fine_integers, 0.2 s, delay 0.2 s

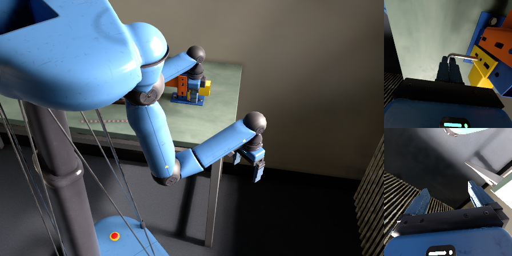R 431 -311 102, 0 0 -100, 0 100 0, 94. L 535 121 88, 0 0 -100, 73 68 0, 7. Base. Camera -362 -952 1237, 46 56 -69, 79 -62 3
43131,-31128,10177,-7,31416,-1,9400,53509,12072,8780,12523,28806,-25,685,0,0,0

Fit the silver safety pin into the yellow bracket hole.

43141,-31111,10178,-7,31415,-5,9400,53658,12303,8847,12517,28808,-23,0,8,-7,-2
